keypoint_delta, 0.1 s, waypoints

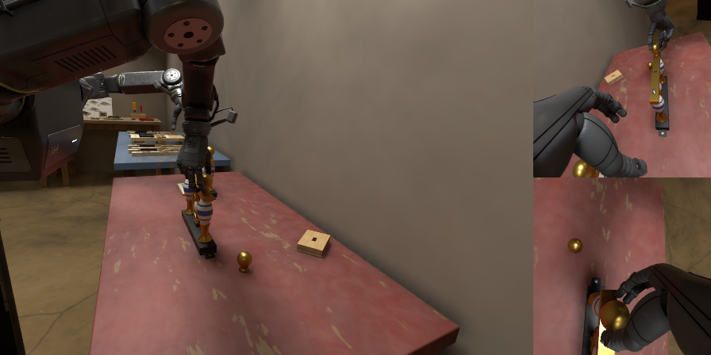R -141 195 647, 10 85 51, -15 52 -84, 43, tips 13 11 104, 20 67 106, 5 67 105, -8 34 55, -18 33 50. L -299 109 982, -14 95 -26, -87 1 49, 58, tips 12 -4 104, 20 -74 105, 5 -74 105, -8 -34 56, -18 -33 50. Camera 386, 2 27 96, 100 -7 0

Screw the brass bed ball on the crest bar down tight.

R499500500500504492502494509t500505500i500495499m500495500l500500499 L501500500495500502502500497t500500500i500500500m499500500r500500498l500501500
